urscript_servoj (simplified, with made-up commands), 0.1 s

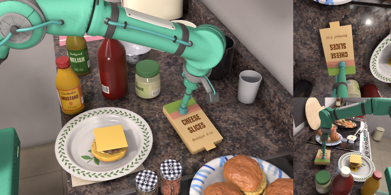R joints 6 32 12 69 -4 85 -142, 688 37 32, -1 33 -94, -97 -24 -7, 40. Torso joints 506. Camera 415 -636 704, 18 74 -65, 97 -26 -2
servoj([0.1022, 0.5579, 0.2064, 1.2053, -0.0720, 1.4769, -2.4781])
rq_move(0)
set_torso([0.506])

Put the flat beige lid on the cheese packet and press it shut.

servoj([0.1638, 0.6825, 0.2046, 1.1407, 0.0189, 1.6359, -2.6557])
set_torso([0.504])
